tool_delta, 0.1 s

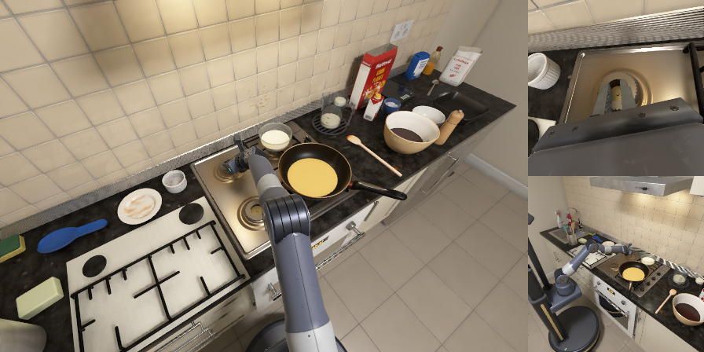R -162 744 673, -58 65 49, 65 0 76, 18. Base. Camera 792, -1 78 63, 100 1 0

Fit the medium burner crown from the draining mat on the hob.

R500496502500500500503
